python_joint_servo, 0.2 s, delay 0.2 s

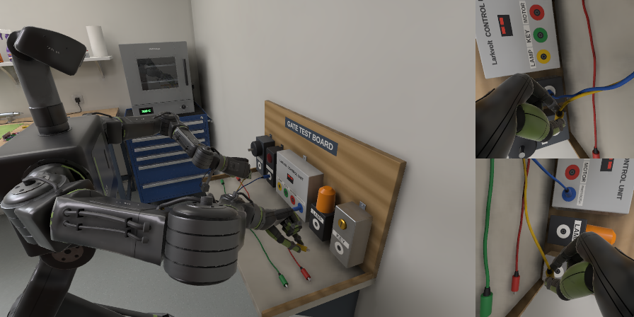R joints 99 44 -125 115 16 -65 46, 555 -232 78, 50 -59 -64, 77 64 1, 2, tips 14 35 125, 16 59 126, 7 45 63, -10 41 57, -22 41 51. L joints 78 39 -98 112 14 -78 32, 556 176 78, 48 60 -63, -78 63 0, 2, tips 14 -35 124, 16 -58 126, 6 -45 63, -10 -42 57, -22 -42 51. Torso joints 433. Base. Camera 250 -684 585, 28 86 -42, 94 -33 -4
right.servo_j([1.722, 0.769, -2.175, 2.009, 0.272, -1.138, 0.811])
right.gripper.move(0.002)
right.move_thumb(0.014, 0.035, 0.125)
right.move_index(0.016, 0.059, 0.126)
right.move_middle(0.007, 0.045, 0.063)
right.move_ring(-0.010, 0.041, 0.057)
right.move_little(-0.022, 0.041, 0.051)
left.servo_j([1.366, 0.684, -1.719, 1.962, 0.248, -1.359, 0.560])
left.gripper.move(0.002)
left.move_thumb(0.014, -0.035, 0.124)
left.move_index(0.016, -0.058, 0.126)
left.move_middle(0.006, -0.045, 0.063)
left.move_ring(-0.010, -0.042, 0.057)
left.move_little(-0.022, -0.042, 0.051)
torso.move(0.433)
base.move(0.000, 0.000, 0.000)

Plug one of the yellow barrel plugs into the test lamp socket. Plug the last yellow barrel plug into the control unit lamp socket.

right.servo_j([1.739, 0.831, -2.157, 1.971, 0.228, -0.808, 0.628])
right.gripper.move(0.000)
right.move_thumb(0.018, 0.054, 0.118)
right.move_index(0.019, 0.040, 0.119)
right.move_ring(-0.010, 0.044, 0.056)
right.move_little(-0.021, 0.041, 0.052)
left.servo_j([1.403, 0.702, -1.724, 1.935, 0.290, -1.050, 0.386])
left.gripper.move(0.000)
left.move_thumb(0.018, -0.056, 0.117)
left.move_index(0.019, -0.038, 0.118)
left.move_middle(0.006, -0.044, 0.063)
left.move_ring(-0.011, -0.042, 0.056)
